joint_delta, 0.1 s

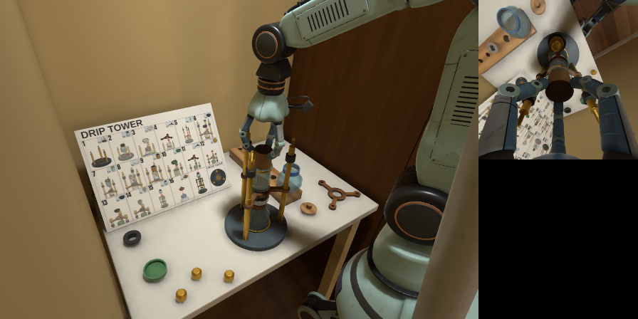R joints -1 -10 121 0 60 -97, 318 8 282, 0 0 -100, -14 99 0, 41, tips 0 -26 146, 25 15 146, -26 15 146. Torso joints 217. Base. Camera 15 539 659, 48 -67 -56, -80 -60 4

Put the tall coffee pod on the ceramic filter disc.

R500504506500490500485t500511496i486493495m513493495 B500500500
